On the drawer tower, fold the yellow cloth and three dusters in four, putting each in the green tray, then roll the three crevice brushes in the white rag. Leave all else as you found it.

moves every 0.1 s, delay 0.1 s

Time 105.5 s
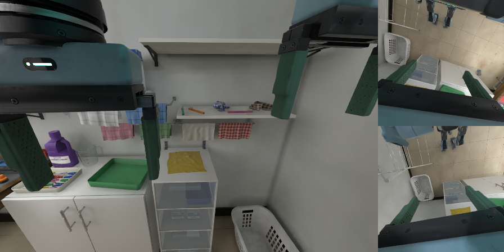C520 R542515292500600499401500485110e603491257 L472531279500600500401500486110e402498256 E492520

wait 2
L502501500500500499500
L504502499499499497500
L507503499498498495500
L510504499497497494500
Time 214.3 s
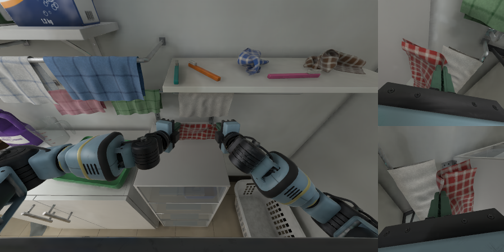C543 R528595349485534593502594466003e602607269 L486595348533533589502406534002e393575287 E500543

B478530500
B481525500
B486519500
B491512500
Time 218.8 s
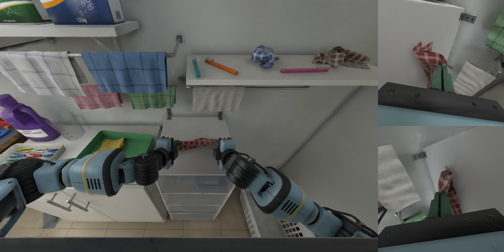C543 R527616340485547587502588453003e601612258 L484615339533544583502411546002e390583281 E500543

R500515486 L500516486500500501500
R500515485 L500515486
R500514485 L500514485
R500513486 L500513485
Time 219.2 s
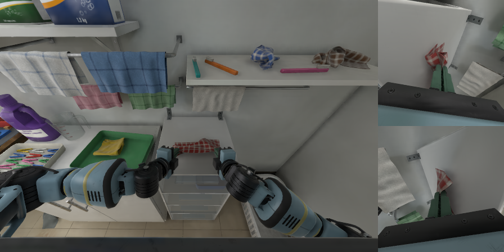C543 R527622334485547587502588453003e603614252 L484622333533545583503411546002e390588278 E500543

R500512487 L500512486
R500509489 L500510489
R500507491 L500507492
hold
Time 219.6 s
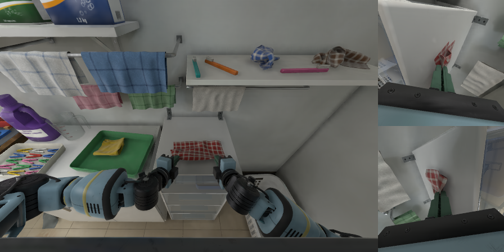C543 R527627328485547587502588453003e604616247 L484627327533545583503411546002e390592275 E500543

L500501499
hold
hold
R500498498 L500498498
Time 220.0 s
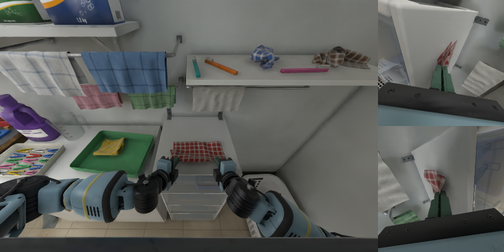C543 R527628327485547587502588453003e604616246 L484628326533545583503411546002e390593274 E500543

R500496497 L499496496
R501495495 L499495495
R501495493 L500495494e499497502
R501496492 L500496492
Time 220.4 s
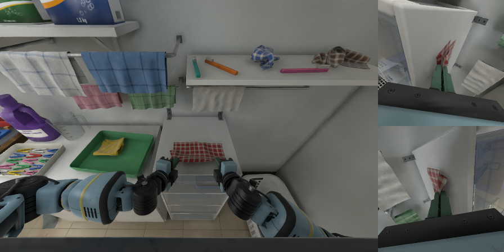C543 R528626325485547587502588453003e604616246 L484626325533545583502412547002e389592274 E500543

R500498491 L500497491
R500499490500501500500 L500500490
R500501490 L500501490
R500503491 L500503491
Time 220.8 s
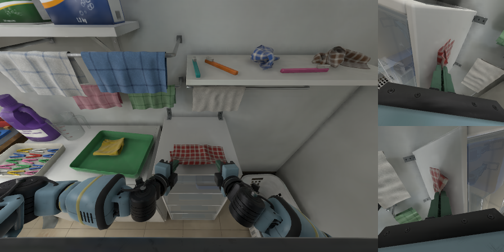C543 R528625321485547587501588453003e605616244 L484625321533545583502412547002e389593274 E500543

R500504491 L500504491
R500504493 L500504492
R500504495 L499504494
R500502497
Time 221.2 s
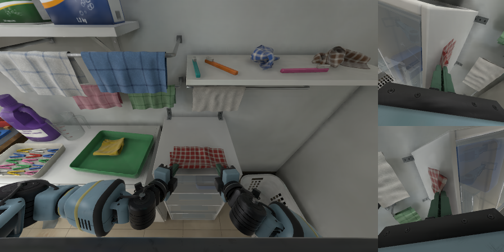C543 R528627318485547587501588453003e605617241 L484627317533545583502411546002e389594272 E500543

hold
R500500500 L500500500
hold
R500500500500500500513 L500500500500500500514
hold
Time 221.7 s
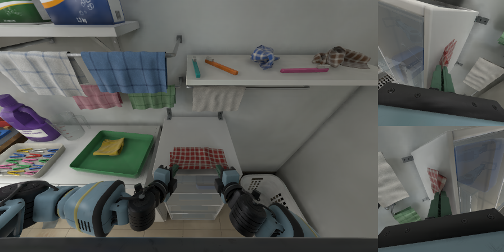C543 R528627317486547587501588453003e605617240 L484627317533545583502412547002e389595272 E500543

hold
hold
hold
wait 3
R501498494e504497500 L499499493
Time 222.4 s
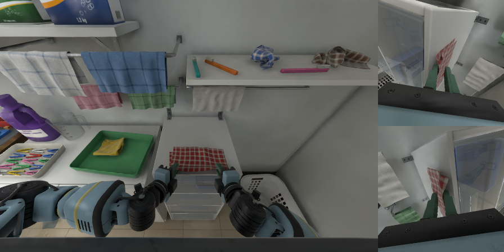C543 R528627317485547587501588453016e605617240 L484627317533545583502412547016e389595272 E500543

R502496487500500500504e506497496 L496497487500500500504
R503493486500500501500 L494494486499499499500
R505492489498502503505 L493490490497497498508
R509489496497505507500 L493486496494494496500
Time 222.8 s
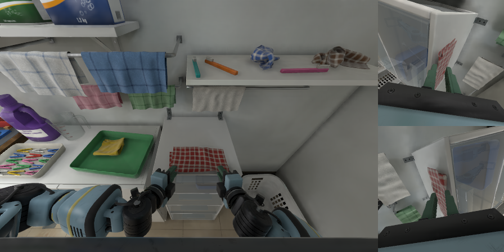C543 R529625313485547587500588453023e607616239 L482625312533545583501412548026e388595270 E500543

R512487501495507510503 L492483500491491495506
R515486503494507511500 L492481502490490494500e502493509
R515487504495507510503 L494480503490490494506e503492510
R509493504497505506500 L494482503491491494500e504494508
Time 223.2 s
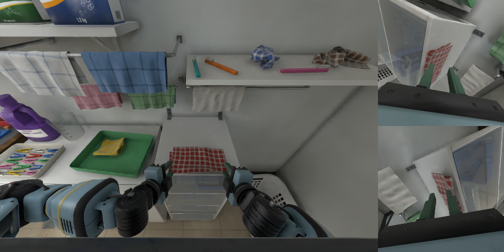C543 R534619313486552585483583447029e609615238 L479618312526554580487419558038e387593272 E500543

L495485502491491494500
L496492501494494497500
R500499500
hold
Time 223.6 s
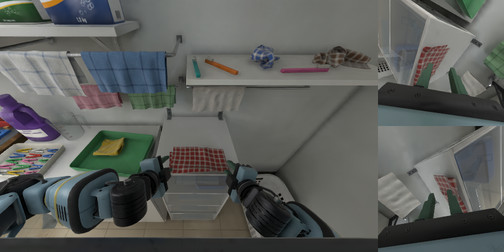C543 R536618314487553584479581446029e609615239 L477612313522560577476427564039e389591275 E500543

L500500500500500500500
hold
R501500501500500501500 L500500502499498498500
R502499503499501502500 L500499503497495497505
R503498505498502504500 L501499505496493496500
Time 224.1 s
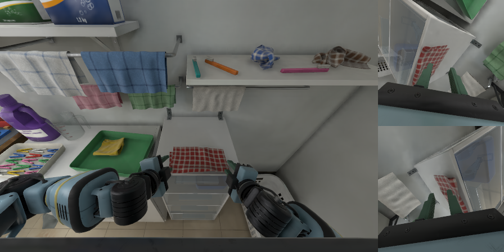C543 R536618314487553584478581446029e610615239 L477612313521561577474428564040e389591275 E500543

R504497507499503504503 L502498506495491495504
R506498508499504505500 L502498506494489494500
R507497508498504505500 L503498506494489493504
R507496507498503505500 L504498507493489493500
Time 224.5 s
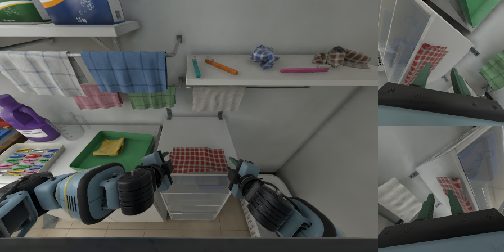C543 R538617317488554583470578445032e610614239 L478611316516565574459436565052e393593277 E500543

R507495507498503505503 L504498507493488493503
R508496507498504505500 L505499506494488493500
R509496508498504505500 L506500506494489493504
R509496508498504506500 L506499506493489493500
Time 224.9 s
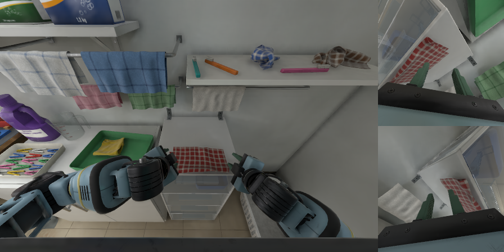C543 R541615320488556582461574445035e610613240 L480611318510571570442447562059e400596279 E500543

R509495507498503506503 L506499506493489493504
R509495507498503505500 L507499506494488493500
R510495507498504505500 L508499506494488493504e517503505
R510495507498504505500 L508500506493489493500
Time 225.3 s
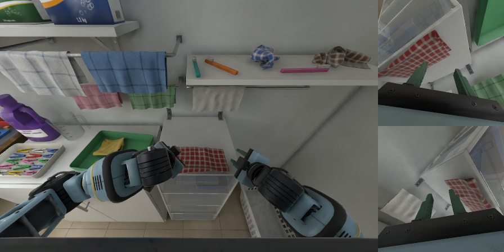C543 R545613323487557581453568444038e612612241 L482611321507577564427460555067e407599280 E500543

R510494507499504505500 L508500506493489493504
R510494507499503505500 L508500505494489493500
R510495507498504506504 L509500505494488493500
R511494507497506508500 L510501505494488494500
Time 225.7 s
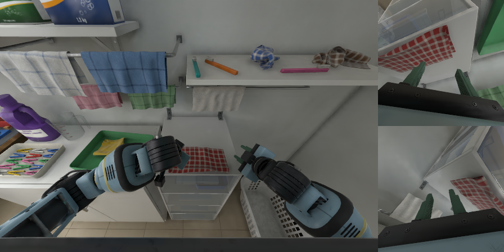C543 R549611326487558580445563446038e613611242 L486611324505582557415474545071e414600282 E500543

R512493507497507509503 L513503506494488495503
R514493507497508510500 L516505506495487495500
R515493507497508510500 L519507506495487495500
R515492507497508510500 L520509506495487495500
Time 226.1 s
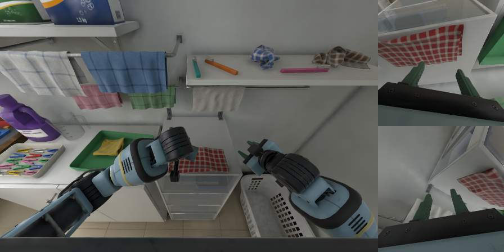C543 R555608330488560579431552450044e614610242 L492613326502586551406485529074e424602283 E500543

R515491507497508510504 L521511505495487495504
R515491507497508510500 L520513505495487495500
R515492506497508510500 L519514504495487495500
R515492506497508510500 L517515503495487495500
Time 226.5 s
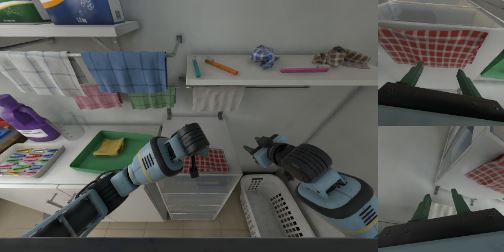C543 R561604333488562577418538456048e614610243 L500618329499590543401494511078e436604282 E500543

R514493506497508509500 L514516502495488495500
R512493506498508508500 L510518501497491497500
R510495505498507508503 L506520501499495498503
R508496503499505506500 L503518500
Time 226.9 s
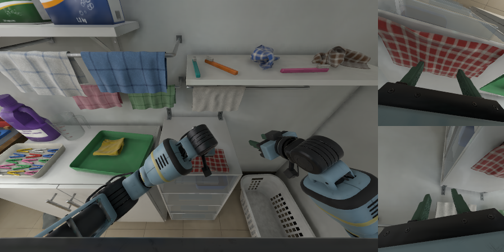C543 R567602335488564576410525465048e614610244 L506625329498593538400499496078e444606280 E500543

R506497503500503504500 L501515500
R503499502500502502500 L501509500500500500500
hold
L500500500
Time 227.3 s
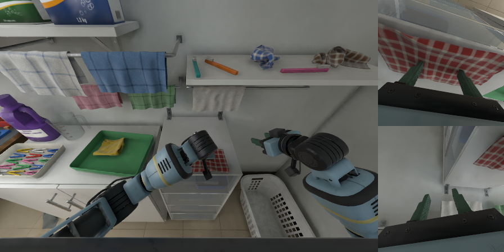C543 R569601336488564576407520469051e613610244 L507630330498593538400500495081e444608278 E500543

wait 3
L500501500
L500502500
L500503500
L500504500500500500497
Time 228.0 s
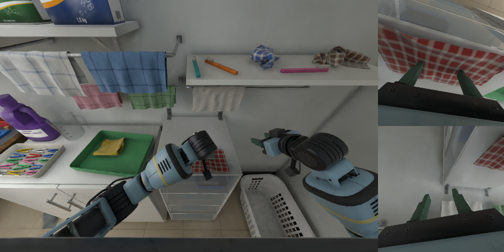C543 R569601336488564576407520469051e613610244 L507630330498593538400500495081e444609278 E500543

R500500500 L500504500499500500508
L500504500499500500510
hold
L499504500500500500490
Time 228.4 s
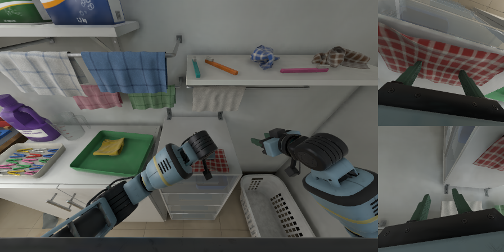C543 R569601336488564576407520469051e613610244 L507631330498593538400500495088e444608278 E500543

L499504500500500500490
hold
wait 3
L500504500499500500496
L500503500
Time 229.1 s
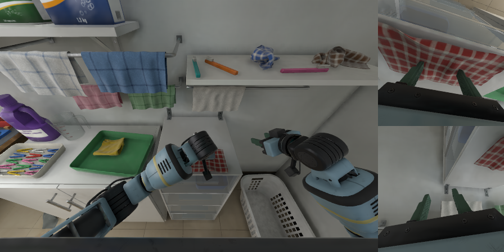C543 R569601336488564576407520469051e613610244 L507630330498592538400500495078e444609278 E500543

L500503500499500500497
L499503500500500500490
L499503500500500500496
hold
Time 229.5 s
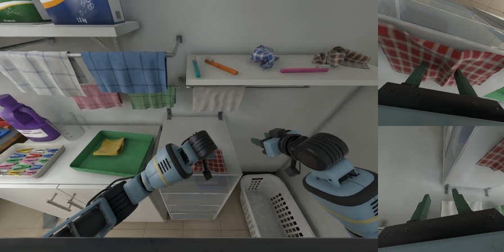C543 R569601336488564576407520469051e613610244 L507630330498593538400500495065e444609277 E500543

L500504500499500500497
hold
L500503500500500500495
hold
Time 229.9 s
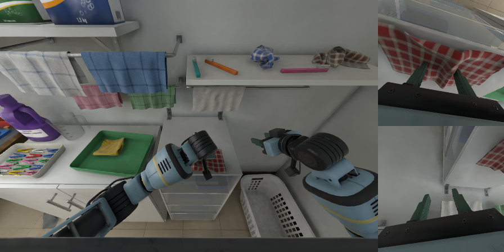C543 R569601336488564576407520469051e613610245 L507630330499593538400500495063e444609278 E500543

L500504500499500500495
hold
L499503500500500500490
L499503500500500500490
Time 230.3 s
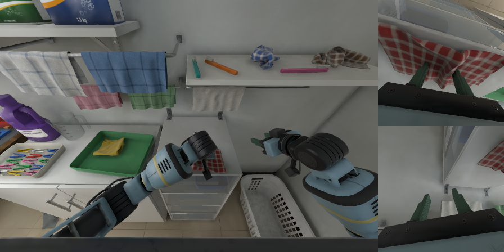C543 R569601336488564576407520469051e613610245 L507630330499593538400500495056e444609278 E500543

L500503500499500500497
L500504500
L500504500500500500490
L500503500500500500490
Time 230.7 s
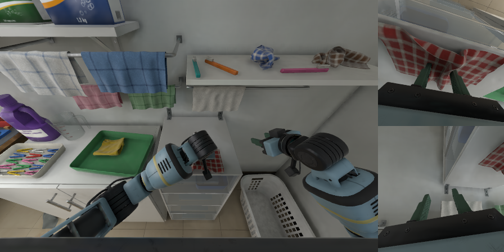C543 R569601336488564576407520469051e613610245 L507630330499593538400500495044e444609278 E500543

L500503500500499500497
L500504500
L500504500499500500494
hold
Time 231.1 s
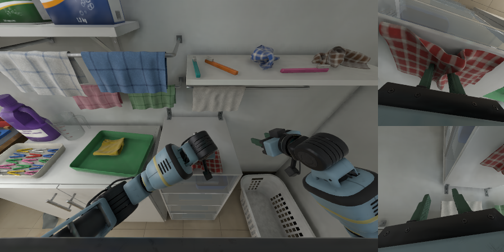C543 R569601336488564576407520469051e613610245 L507630330498592538400501494032e444609277 E500543

L499503500499500501497
hold
L500504500500500500496
hold
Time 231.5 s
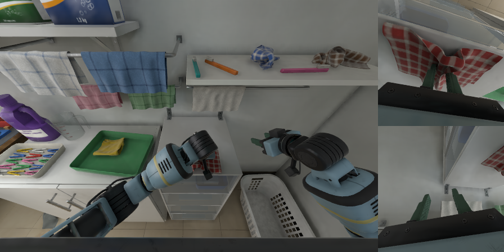C543 R569601336488564576407520469051e613610244 L507630330498593537400500495024e444608278 E500543

L499503500500500500494
hold
L499504500499500500492
L499504500499500500492
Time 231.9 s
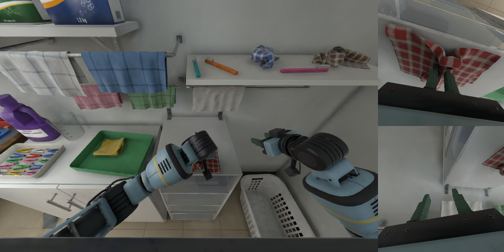C543 R569601336488564576407520469051e613610244 L507630330498592538400500495015e444609277 E500543

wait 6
L500503500
hold
hold
hold
L500504500
hold
hold
hold
hold
hold
L500503500
hold
hold
hold
L500504500
hold
hold
hold
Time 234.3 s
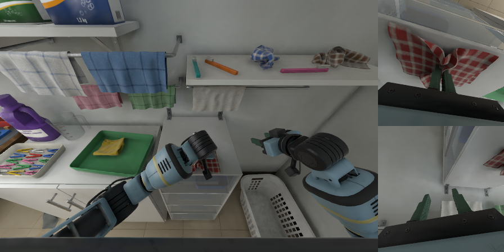C543 R569601336488564576407520469051e613610245 L507630330498593538400500495006e444609277 E500543

hold
hold
L500503500
hold
hold
hold
L500504500
hold
hold
hold
hold
hold
L500503500
hold
hold
hold
L500504500
hold
hold
hold
hold
hold
L500503500
hold
hold
hold
L500504500
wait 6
L500503500
hold
hold
L500498500
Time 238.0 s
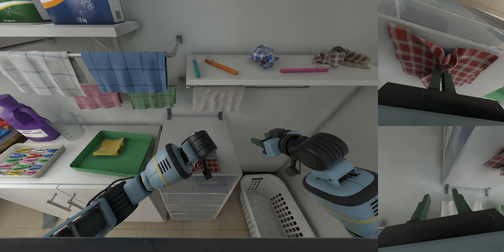C543 R569601336488564576407520469051e613610244 L506630330498593538400500495006e444609277 E500543

L500495500
L501489501500500500495
L501484501
L500481501500501501500
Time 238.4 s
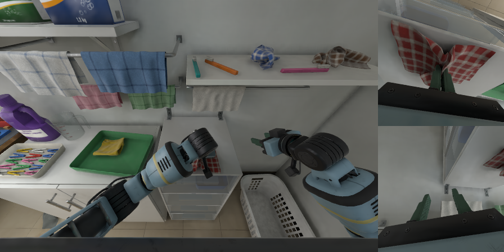C543 R569601336488564576407520469051e613610244 L507627330498593537400500495004e444608278 E500543

L500481502
L501480502
L502481502
L502481503e502487511
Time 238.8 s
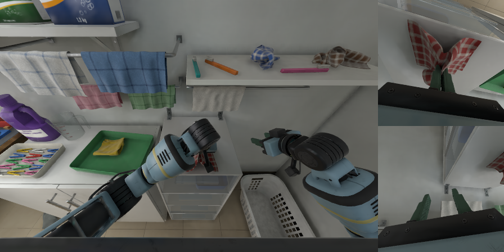C543 R569601336488564576407520469051e613610244 L507619331498593537400500496004e446604281 E500543

L502481504e497480517
L502481504e495477518
L503481505e497477517
L505481505e500478515
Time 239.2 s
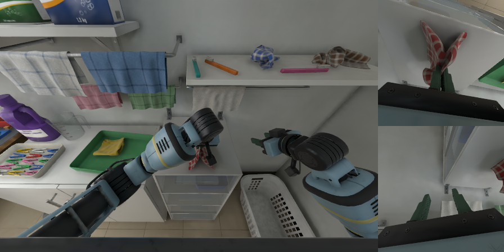C543 R569601336488564576407520469051e613610244 L508610332498593538400499496004e446597287 E500543

L506481505e502479513
L506481505e504481510
L506484505e504483508
L505488505e504487506
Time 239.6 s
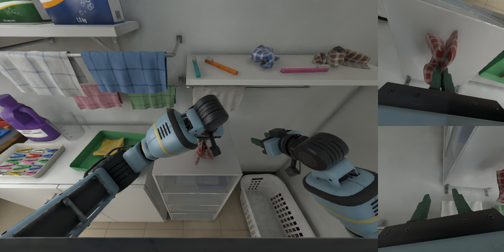C543 R569601336488564576407520469051e613610244 L510603335498593537400499496004e446588293 E500543

L504491504e503491504
L502495502
hold
hold
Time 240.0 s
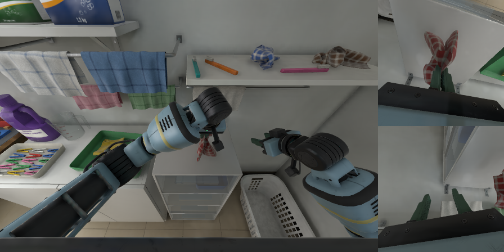C543 R569601336488564576407520469051e613610244 L512599336498593537400499496004e448584295 E500543

hold
hold
hold
hold
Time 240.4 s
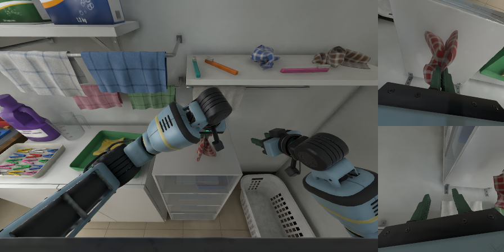C543 R569601336488564576407520469051e613610244 L512599336498593537400499496004e448584294 E500543

hold
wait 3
L500500500500500498500
L500500500500500495500e491499502
L499500501500500493500e484498503
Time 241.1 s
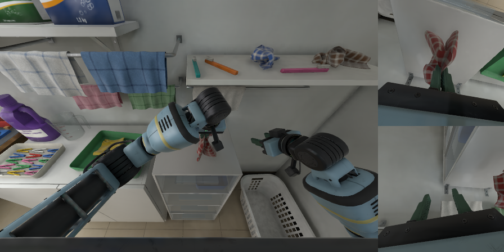C543 R569601336488564576407520469051e613610244 L512599336500593537400501496004e447584294 E500543

L499500501499501491500e481498503
L500502500499501490500e480500502
L500502501499501489500
L499502501499501488500
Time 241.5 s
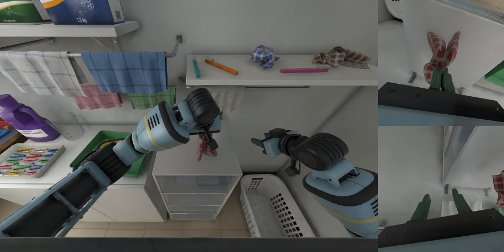C543 R569601336488564576407520469051e613610244 L511600336512592537401514497004e440583295 E500543

L499502501499501488500
L499503500500501489500
L499503500500501489500
L499503501499501489500
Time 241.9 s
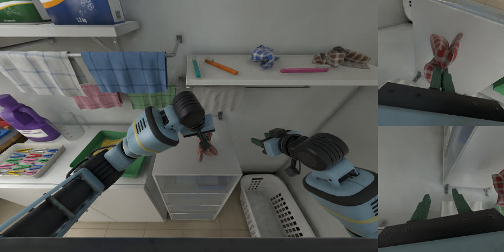C543 R569601336488564576407520469051e613610244 L511601336528589536405531498004e434589293 E500543

L498504501499501489500
L497506501500500488500
L495507501500500488500
L492510501500500489500
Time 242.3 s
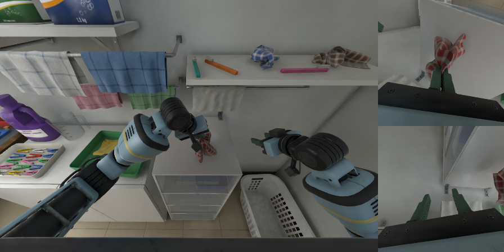C543 R569601336488564576407520469051e613610244 L510603337543583535412547498004e428595289 E500543

L489512501500500489500
L487514500500500488500e476517481
L486514500500500488500
L485515501500500489500
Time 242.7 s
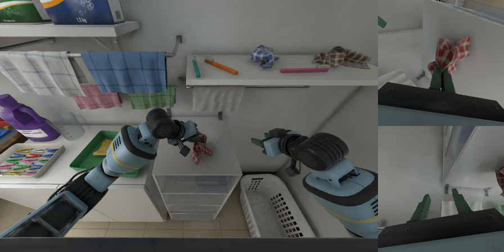C543 R569601336488564576407520469051e613610244 L505608337556575535420560498004e419603281 E500543

L485515501500500489500
L486514501500500490500
L487514501500500491500
L486514502500500493500
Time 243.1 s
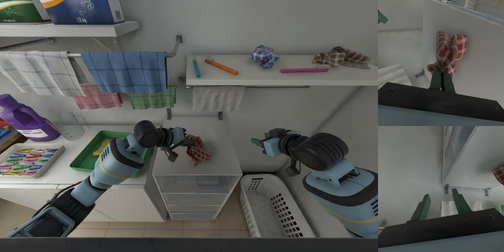C543 R569601336488564576407520469051e613610244 L499614337567565535431572499004e411609272 E500543

L486514502500500493500
L486514501500500493500
L485514501500499494500
L485511501500499494500
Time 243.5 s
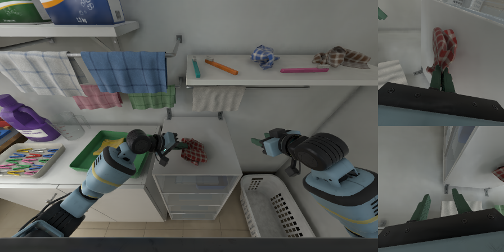C543 R569601336488564576407520469051e613610244 L493620338573558535438579499004e406613264 E500543

L484510501500500494500
L483508501500500496500
L482507500500500497500
L483506500
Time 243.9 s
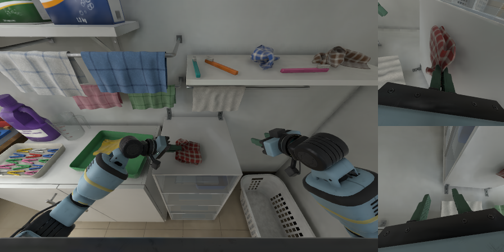C543 R569601336488564576407520469051e613610244 L486624338577553535444583499004e401614258 E500543

L484505500500500498500
L486503501
L490502500
L495501500
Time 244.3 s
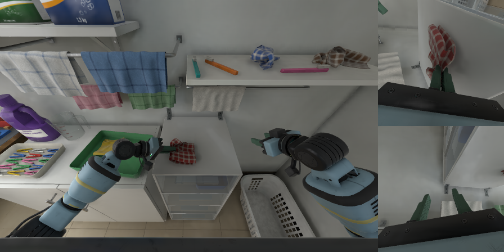C543 R569601336488564576407520469051e613610244 L479626338578551535446584499004e397614255 E500543

hold
hold
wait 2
L502495499500499502500
L504489499500499504500
